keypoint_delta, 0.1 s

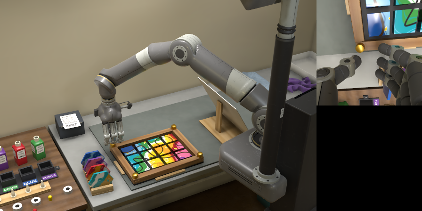R -215 1248 1771, 1 100 0, 32 0 -95, 31, tips 0 -28 176, 30 26 178, 0 26 178, -30 25 178. Base. Camera 1363, 0 52 85, 100 1 0

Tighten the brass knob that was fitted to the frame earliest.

R493508516485500499510501501t500500500i500500500m500500500r500501499 B500500500
